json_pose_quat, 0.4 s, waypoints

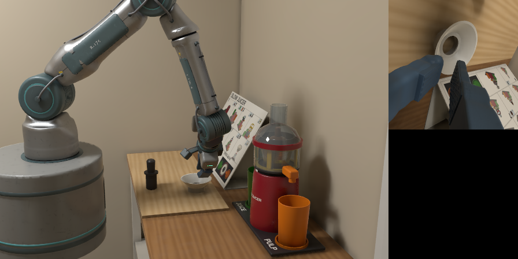R 472 -112 110, 23 63 -74, 27 69 67, 14. Camera -261 -1336 610, 48 84 -25, 87 -50 0
{"arm": {"position": [0.472, -0.112, 0.110], "rotation": [0.062, 0.169, 0.917, 0.356], "gripper": 0.014}}

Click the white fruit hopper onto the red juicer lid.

{"arm": {"position": [0.468, -0.104, 0.074], "rotation": [0.058, 0.149, 0.912, 0.379]}}
